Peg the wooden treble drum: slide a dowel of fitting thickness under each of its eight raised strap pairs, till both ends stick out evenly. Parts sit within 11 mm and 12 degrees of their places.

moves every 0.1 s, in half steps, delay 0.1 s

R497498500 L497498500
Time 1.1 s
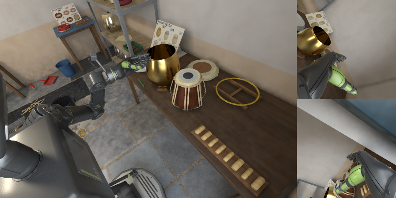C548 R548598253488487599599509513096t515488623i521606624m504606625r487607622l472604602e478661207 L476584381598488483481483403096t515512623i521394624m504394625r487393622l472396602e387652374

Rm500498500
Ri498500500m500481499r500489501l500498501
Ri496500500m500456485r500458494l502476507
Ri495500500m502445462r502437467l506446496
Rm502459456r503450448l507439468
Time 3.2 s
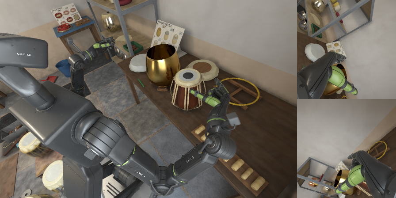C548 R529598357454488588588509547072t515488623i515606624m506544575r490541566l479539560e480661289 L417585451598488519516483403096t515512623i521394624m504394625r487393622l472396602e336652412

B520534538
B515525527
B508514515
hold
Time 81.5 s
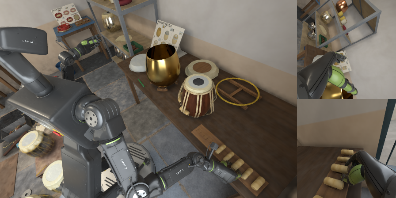C548 R569699300565567536554493416013t515528624i515570625m507543575r490540566l479539560e457651272 L400584463596488527525483405096t515512623i521394624m504394625r487393622l472396602e322652418

Rt500503500
Rt500503500
hold
Ri500497499
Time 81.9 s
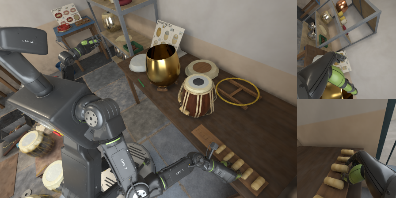C548 R569699300565567536554493416012t515531624i515571625m507543575r490540566l479539560e457651272 L400584463596488527525483405096t515512623i521394624m504394625r487393622l472396602e322652418

Rt501510497i501489498m500500497r500501498l500501498
Rt501517494i502481495r500500497l501500497
R500494500t502519493i503481495m500500497r500500497l501501497
R499478502503500502500t502519493i503481494m500500497r500500497l501501497
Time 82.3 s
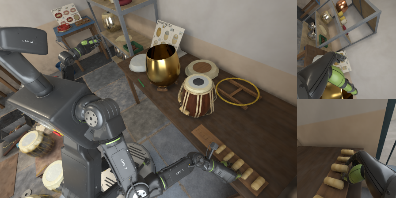C548 R569699300565567536554493416009t515532624i515569625m507543572r490540564l479539558e457651271 L400584463596488527525483405096t515512623i521394624m504394625r487393622l472396602e322652418

R496458505508500506500m500500497r500500497
R489448514516498512500i502480494m500500497r500500497l500500498
R480446527524496521500m500500497r500500497l500500498e515448456
R472456541532496527500e520446457
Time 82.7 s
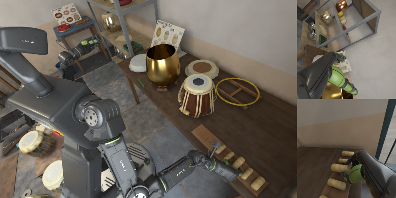C548 R568691302560567543555504416008t515533623i516569625m507543568r490540560l479540555e459644265 L400584463596488527525483405096t515512623i521394624m504394625r487393622l472396602e322652418

R466470552539494532500m500500497r500501497l500501498e518454469
R462482561542494534500e517462478
R461486566542492534500m500500497l500501498
R461494568542492534500m500501498r500501499
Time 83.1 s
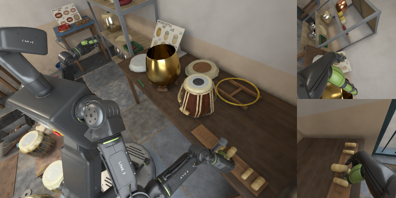C548 R560685314543564564553540425008t515533623i516569625m507544565r490541557l478541552e463636260 L400584463596488527525483405096t515512623i521394624m504394625r487393622l472396602e322652418

R463496570542492534500
R462498574544492535500
R464500575544492535500m500501499r500501499
R464502575542494534500e518508513
